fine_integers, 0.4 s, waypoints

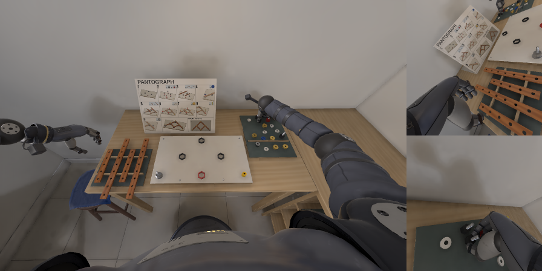R 656 -447 32, 0 0 -100, 63 -77 0, 7, tips 15 30 124, 15 61 125, 7 44 67, -10 40 60, -21 40 54. L 502 414 154, 0 0 -100, -74 67 0, 42, tips 15 -18 124, 21 -75 125, 4 -75 125, -12 -76 122, -28 -78 109. Base. Head -9 53. Camera 124 -11 640, 60 -9 -80, -15 -99 0
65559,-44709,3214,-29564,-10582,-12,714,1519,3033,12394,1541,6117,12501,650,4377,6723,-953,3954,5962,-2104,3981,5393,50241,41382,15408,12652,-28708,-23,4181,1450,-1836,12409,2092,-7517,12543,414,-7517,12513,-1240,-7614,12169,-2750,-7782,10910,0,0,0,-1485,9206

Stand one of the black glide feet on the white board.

65590,-44586,5418,-29564,-10582,-11,0,1714,4999,11765,1838,4220,11796,652,4379,6363,-957,4064,5757,-2116,4080,5148,50240,41380,15411,12652,-28708,-23,4173,1452,-1806,12412,2089,-7582,12552,412,-7511,12517,-1242,-7596,12166,-2798,-7790,10926,-1,0,6,-1482,9206
